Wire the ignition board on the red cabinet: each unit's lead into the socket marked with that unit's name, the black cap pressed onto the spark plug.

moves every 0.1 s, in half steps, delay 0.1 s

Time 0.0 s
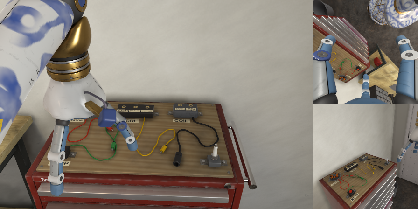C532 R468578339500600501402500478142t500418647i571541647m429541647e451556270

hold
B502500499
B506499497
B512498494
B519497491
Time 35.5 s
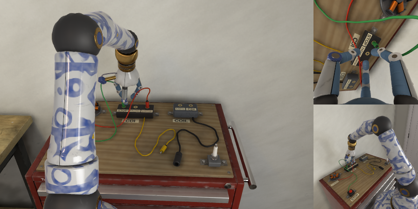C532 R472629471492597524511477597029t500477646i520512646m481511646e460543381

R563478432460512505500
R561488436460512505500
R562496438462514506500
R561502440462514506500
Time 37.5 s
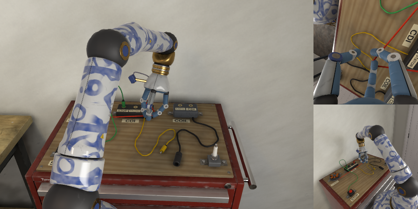C532 R494632444479591464523540589032t500478646i518511647m495529643e473555395

R521496487
R521496487m449472502
R518496487
R518496489
R517496491m450471502
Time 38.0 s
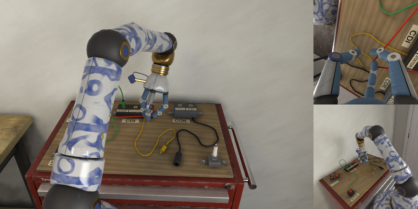C532 R493632444479591464523540588034t500478646i518511647m492531644e473555396

R506500501
R495502513m452470502
R482504524
R475506527m461474500
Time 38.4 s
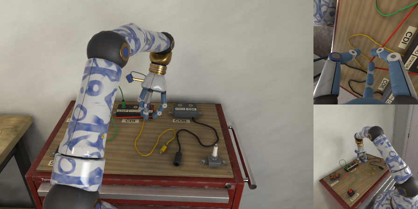C532 R490632447479591464524540588033t500478646i518511647m481524647e472556397

R478506522m468476497
R484506516m477481497
Rm486485497
R498500499m491486497
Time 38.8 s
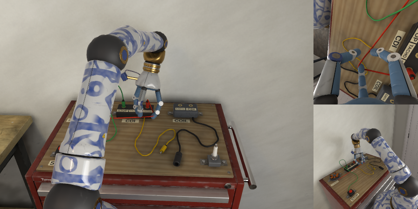C532 R486634453479591464525540588040t500478646i518511647m459506648e471560401

Rm497488497
R503500495m500489498
Rm503491498
Rm505493498
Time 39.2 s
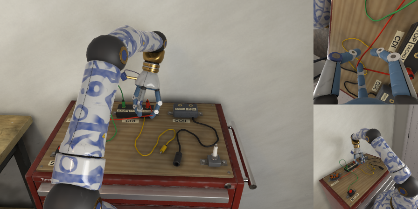C532 R486633453479591464526540588037t500478646i518511647m464502648e470560401

Rm506495498
Rm506497499
Rm505498499
Rm505500499
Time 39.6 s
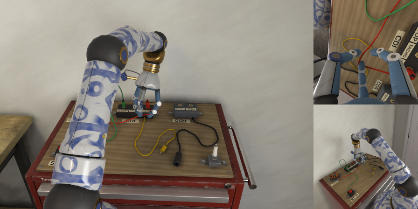C532 R486633452479591464526540588030t500478646i518511647m474502647e470560401

Rm505502500
Rm505504500
Rm504505500
Rm503505500
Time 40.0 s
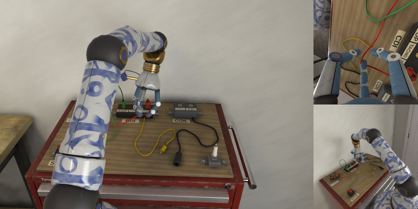C532 R486634452479591464527540587026t500478646i518511647m480506646e470560401

Rm501504500
hold
Rm499501500
hold
R503500502501508498500
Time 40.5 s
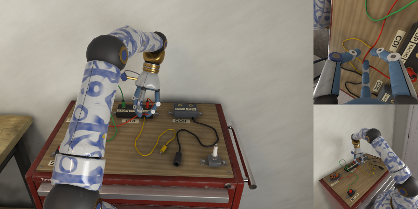C532 R486634452479591464527540587026t500478646i518511647m482510647e470560401

R508500507503524495500
R513500510502534492500
R515502511503538490500
R515502511503538490500
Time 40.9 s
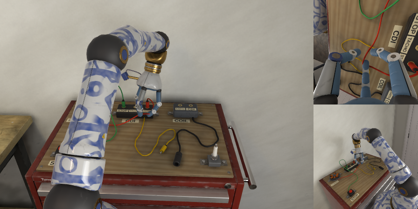C532 R487634453478592468540538583027t500478646i518511647m482511647e471559400

R514500508503538490500
R514500508504538489500
R513500510506538490500
R513500510505538491500
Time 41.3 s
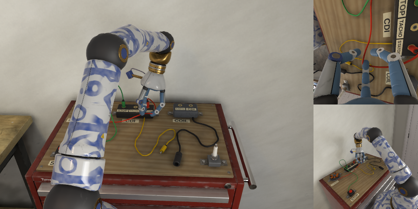C532 R490634456477594477564533570027t500478646i518511647m482511646e471558399

R514502508503538490500
R516500509503538490500
R514500508503538490500
R517500507503538490500
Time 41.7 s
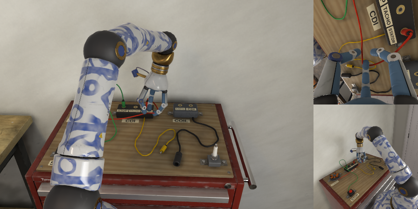C532 R493635458478596486583526550026t500478646i518511647m482510646e470556397

R518500508504538489500
R521500507505528491500m498501501
R519500506502514497500m497503501
R517500503m496504502
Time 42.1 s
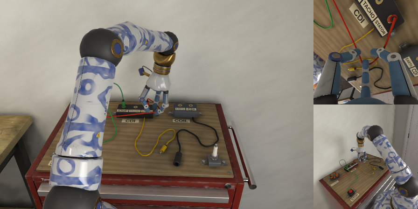C532 R496635460482598494594520528024t500478646i518510647m484508645e468555396

Rm494506502
R508498498m493508503
Ri500501500m492509503
Rm491511503
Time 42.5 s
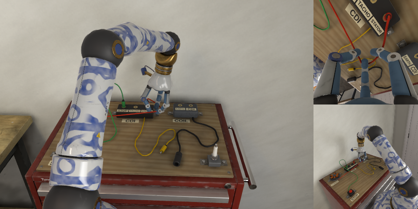C532 R497635461481598494595519526023t500478646i519510647m485505645e469555397

R509498496
R512496495m490512504
R515496494m490513504
R517496494m489514504
R519496495m488515504
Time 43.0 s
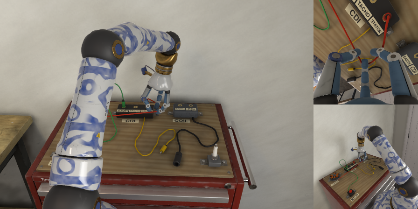C532 R498635461481598494595520526023t500478646i519510647m485506645e469555397

R520494493m487516504
R523494492i500502500m487518504
R523494492m486519504
R525494493m485520504
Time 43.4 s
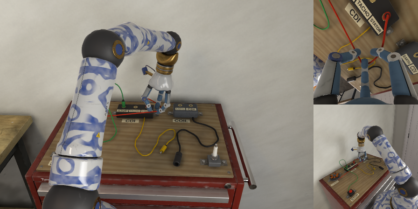C532 R498635461481598494595520525023t500478646i519510647m486505645e470556397

Rm483522504
Rm482523505
Rm481525505
Rm480526505
Rm479527505
Rm478528504
Rm478529504
Rm477530504
Rm476531504
Rm476532504
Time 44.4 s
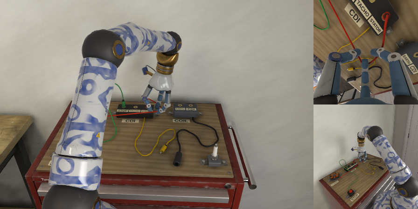C532 R498635461481598494595520525024t500478646i519511647m485507645e470556397

Rm475532503
Rm474533503
Ri500501500m474533503
R525494491m474534502
R525494493497506498500m473534502
R525496496493520501500m473534502
R526496499490532501500m473534502
